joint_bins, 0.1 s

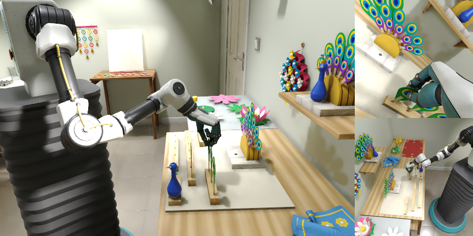R joints -9 32 113 0 -74 47, 398 -430 931, 3 -10 -99, 82 -57 8, 0, tips 15 38 125, 24 52 126, 7 52 126, -10 40 66, -21 39 59. Torso joints 445. Base. Camera -149 -1041 1332, 53 77 -35, 82 -57 -4

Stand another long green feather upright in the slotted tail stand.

130 132 134 132 121 129 0 128 133 126 127 125 127 128 125 126 128 128 127 128 128 127 128 128 128 128
